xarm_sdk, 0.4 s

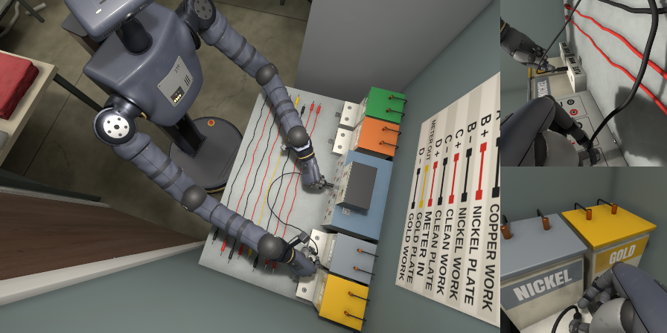R 774 -263 85, 33 48 -82, 82 -57 0, 7, tips 15 31 125, 15 62 125, 6 44 74, -10 40 66, -21 39 59. L 700 -11 59, 80 14 -58, -17 99 -1, 0, tips 20 -35 125, 17 -49 125, 6 -43 64, -10 -41 57, -22 -41 52. Base. Camera 574 -275 975, -17 20 -97, 88 48 -5
right.set_servo_cartesian([773.6, -263.1, 85.5, 179.9, -35.3, 55.6])
right.set_gripper_position(62)
right.move_thumb(15.0, 31.1, 124.7)
right.move_index(15.5, 62.3, 125.3)
right.move_middle(5.8, 43.8, 74.1)
right.move_ring(-9.8, 40.3, 65.8)
right.move_little(-21.3, 38.7, 59.2)
left.set_servo_cartesian([700.4, -10.8, 59.0, -179.5, 54.3, -169.8])
left.set_gripper_position(0)
left.move_thumb(19.9, -34.8, 125.0)
left.move_index(16.9, -49.5, 124.9)
left.move_middle(6.4, -43.4, 63.7)
left.move_ring(-9.6, -40.5, 57.2)
left.move_little(-21.5, -40.6, 51.7)
base.move(0.0, 0.0, 0.0)

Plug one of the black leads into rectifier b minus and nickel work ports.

right.set_servo_cartesian([775.7, -263.1, 84.6, 180.0, -35.2, 55.5])
right.set_gripper_position(101)
right.move_thumb(15.0, 28.1, 124.7)
right.move_index(15.5, 65.3, 125.3)
right.move_middle(5.7, 43.9, 74.1)
right.move_ring(-9.9, 40.3, 66.0)
right.move_little(-21.1, 38.7, 59.2)
left.set_servo_cartesian([702.9, -5.3, 62.0, -179.7, 55.2, -169.5])
left.move_thumb(15.7, -39.0, 122.0)
left.move_index(16.9, -52.8, 124.0)
left.move_middle(6.4, -44.2, 69.1)
left.move_ring(-9.5, -40.1, 59.6)
left.move_little(-21.7, -40.3, 54.2)
base.move(0.3, 0.0, 0.0)
